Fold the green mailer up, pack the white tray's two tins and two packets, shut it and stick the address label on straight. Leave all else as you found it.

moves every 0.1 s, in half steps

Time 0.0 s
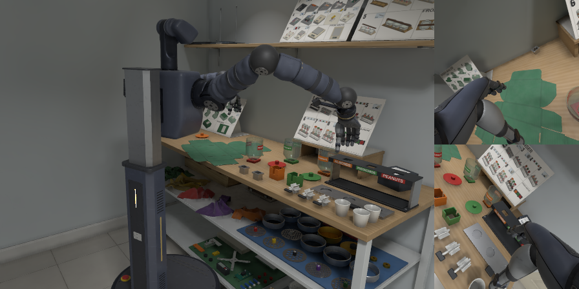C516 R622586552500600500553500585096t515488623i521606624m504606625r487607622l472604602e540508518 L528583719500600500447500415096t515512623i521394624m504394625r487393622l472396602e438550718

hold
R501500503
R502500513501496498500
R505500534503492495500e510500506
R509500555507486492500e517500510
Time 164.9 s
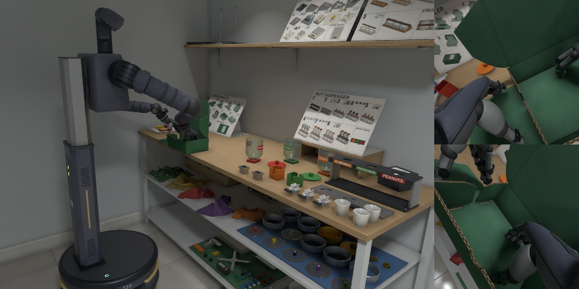C516 R462644744501600501548499588075t515501625i521591626m504592625r488592622l472594608e473567650 L436637782516596478419500441096t516512623i521394624m504393625r488393622l472396602e328582779

hold
Rm499505501 L502504501
Rt501499499m499504500
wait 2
Rm500504501
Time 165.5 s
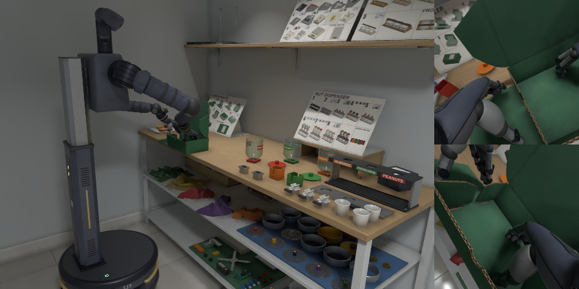C516 R461644744501600501548499588076t515501623i521592626m504593625r488592622l472594608e473567650 L436637782516596478419500441096t515512623i521394624m504393625r488393622l472396602e328582779

Rt502499501 L499504502t500498501i500502501m500503501r500503500l500502501
R501526494 L476512497509502493500t500490501i500510501m500512500r500511500l501508504
R500528493 L446522493521506485500t500489501i500511501m500512500r500512500l501508504
R500530493t502500500i500501499 L427526489527508479500t500487500i500513500m500512500r500510499
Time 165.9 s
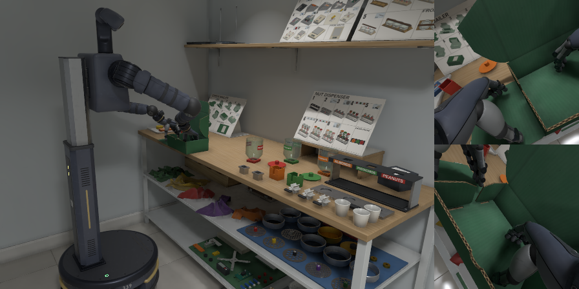C516 R462644744501600501548499588076t515501624i521591626m504592625r488592622l472594608e473567650 L430640781521597485418509443085t515503624i521404626m504403625r488403622l472402606e320582777

R500532493t502500500 L426524488527508479500t500492500i500507500r500506500l500505502
Rm500504502 L427526486527508479500t500491500r500507500l500507503
Rt502501501i500501500 L428528487527510479500t500497500r500502500l500507502
R499532490 L428530487527510479500t500494500i500503500m500502500r500504500
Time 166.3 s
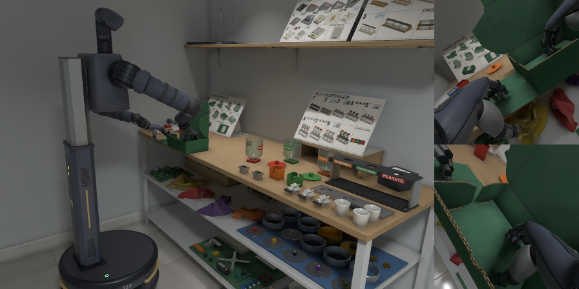C516 R462644744501600501548499588077t515500624i521592625m504591625r488592622l472594608e473567650 L414644779537593503418534453068t515493624i521411626m504409625r488411622l473410609e300584765

Rt502502501i500500501 L430528488527508479500t501481499i500510500m500505500
L429530490527508479500t499500500i500503500
L431534491527506479500t500505500
Rt502502501 L451542496523500477500l500500501
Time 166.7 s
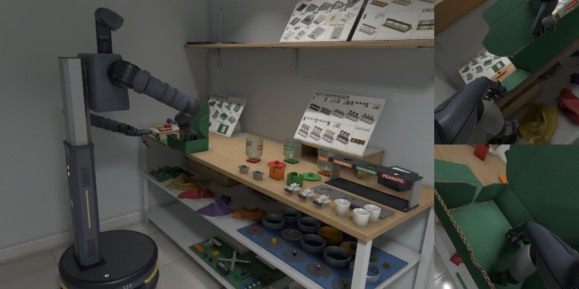C516 R462644744501600501548499588076t515501624i521592626m504592625r488592622l472594608e473567650 L399649777552583518423555468059t515488624i521415626m504414626r488413622l473412609e288592734

Rt501503501m500501501 L479552504520494475500
Rt501507500i500498500m500498500 L505558508516490473500
Rt501512500i500494500m500496500 L518560509513488471500
Rt501520499i500491500m500494500 L526556511513488471500
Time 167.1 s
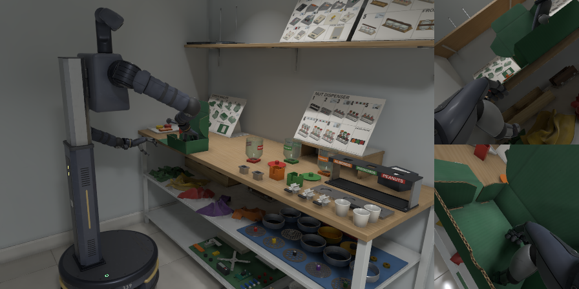C516 R461644744501600500548499588076t515501625i521591626m504592625r488592622l472594608e473567650 L397659778565569530437572472063t515492624i521414626m504414626r488413622l473411609e307605708

Rt501519500 L534550518513490471500l500499500
Rt501514500i500495500m500496500 L541532525512494477500
Rt501509500i500497500m500498500 L544512528507498485500
Rt501506501i500499501 L530482520
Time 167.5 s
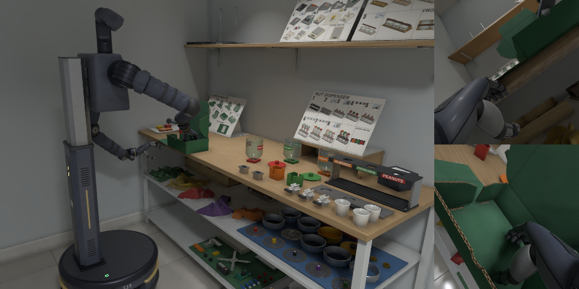C516 R461644744500600500548499588072t514503624i521589625m504591625r488592622l472594608e473567650 L405666782576551540455586476063t515492624i521414626m504414626r488413622l473412609e326610713

Rt501505501i500500501m500500501 L511450509499500502500
Rt501504501 L507434504497500505500
Rt501503501i500502500 L514428508496502507500m500497500
Rt501501500 L523436509488506509500i500499500m500496500r499496500e451490503
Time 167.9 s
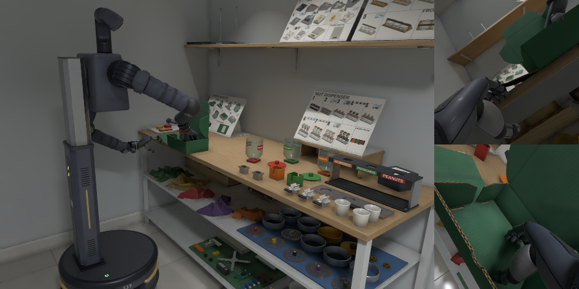C516 R461644744500600501548499588071t514504625i521589626m503591625r488592622l472594608e473567650 L407654783575554539453584475061t515492624i521416626m504418625r488418621l473412609e318609708

Rm501500500 L529442506478510510500i500498500m500494500r499494500e445486530
R502534492t501500500i500502500 L524450496472512511500m500495500r500499500
L518452490471514510500
L517454487471516513500m500501500
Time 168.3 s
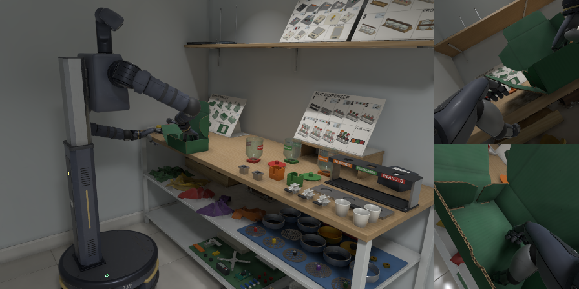C516 R461644744500600501548499588072t515503624i521589626m504590625r488592622l472594608e473567650 L412642782573565521444575464064t515492624i521415626m504412625r487413622l473412609e304604720

L519456488475520515500
Rm500501500 L520460486480520521500
L521462485491518527500
L521464485499518529500i500498499
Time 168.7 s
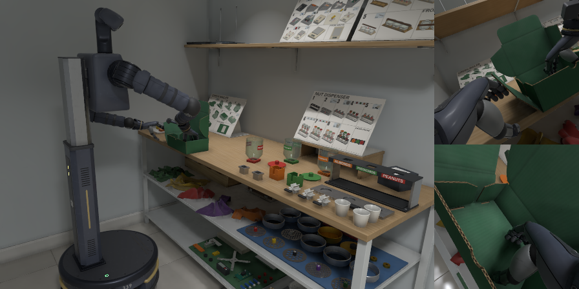C516 R461644744500600501548499588072t514503624i520589626m504591625r488592622l472594608e473567650 L415632777564577502429560463064t515492624i521414626m504413625r488413622l473412609e293588752

Rt501500500 L518466485500520531500
L514472492503520530500
L507480500504520528500
L506484501504522528500
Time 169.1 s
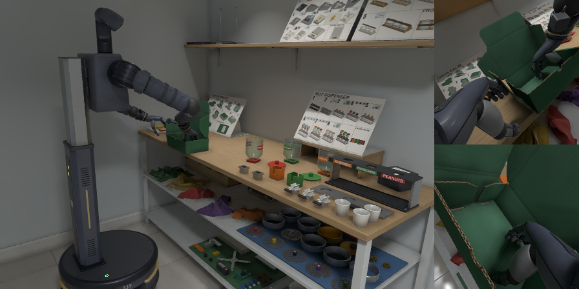C516 R461644744500600501548499588072t514503624i520589626m504591625r488592622l472594608e473567650 L417626774545589496413543476064t515492624i521413625m504413625r488413622l473412609e300565781

L508484502505522526500i501499501e543428556
L508482502503522525500e538440542
L509484501503522525500e541444536
L511486504504526524500i500501500e543452530
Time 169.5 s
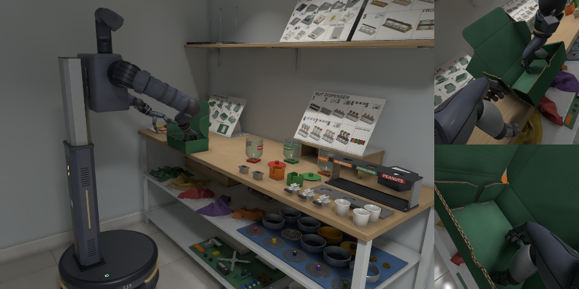C516 R461644744500600501548499588072t514503624i520589626m504591625r488592622l472594608e473567650 L417623774526596494404525492065t515492624i521413626m504413625r488413622l473412609e310551791

L514490508506530517500
L516494512505534510500
L517494515507534509500
L517494515507534509500
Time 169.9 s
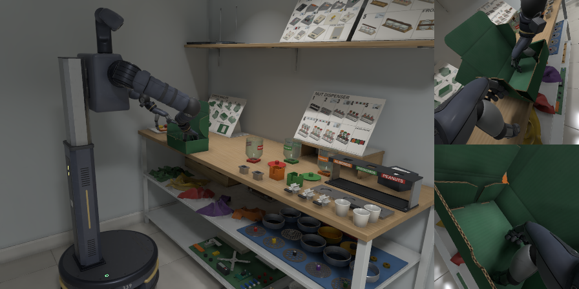C516 R461644744500600501548499588072t514503624i520589626m504591625r488592622l472594608e473567650 L419621777514599494403515517064t515492624i521414626m504413625r488413622l473412609e318543795

L517496515505534510500
L518496513505534510500i501499500
L518496513507536509500
L517496515507536509500
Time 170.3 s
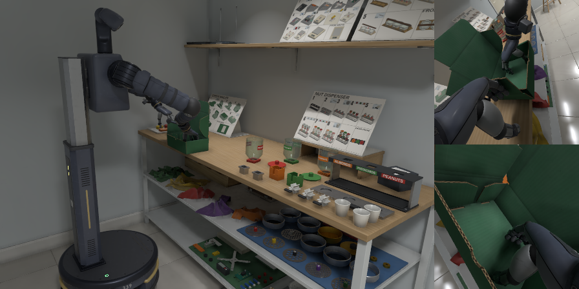C516 R461644744500600501548499588072t514503624i520589626m504591625r488592622l472594608e473567650 L421619779506600497410507543064t515492624i522414626m504414625r488413622l473412609e325543797

L515496514507534509500e541496506
L522492506505528508500i499500500e539496505
L535490496501516505500e540500503
L544488489501508503500
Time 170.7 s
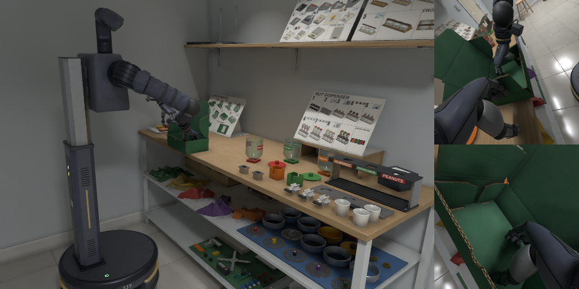C516 R461644744500600501548499588072t514503624i520589626m504591625r488592622l472594608e473567650 L425617780501600499420501560064t515492624i521413626m504414625r488413622l473412609e334543798

L546486486501508503500
L544490485501510503500
L544498482500512500500
L540510480500518500500
